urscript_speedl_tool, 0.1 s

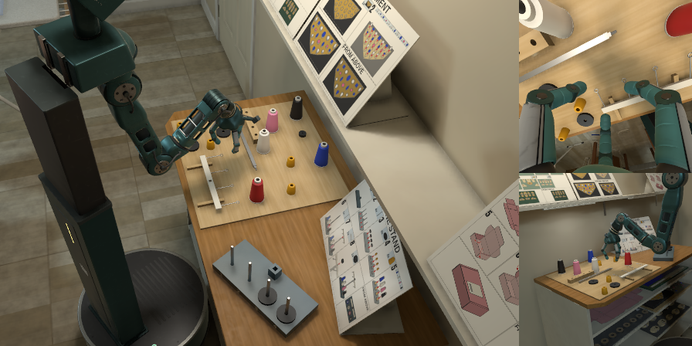R -56 1319 1349, 0 100 0, -59 0 -81, 66, tips 0 -41 152, 36 21 152, -36 21 152. Base. Camera 1440, 3 74 67, 100 -4 0

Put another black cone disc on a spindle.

speedl(in_tool([-0.242, -0.018, 0.050, 0.00, 0.01, -0.58]), a=5)
rq_move(142)
set_thumb([0.000, 0.000, 0.000])
set_index([0.000, 0.000, 0.000])
set_middle([0.000, 0.000, 0.000])
set_base([0.000, 0.000, 0.00])
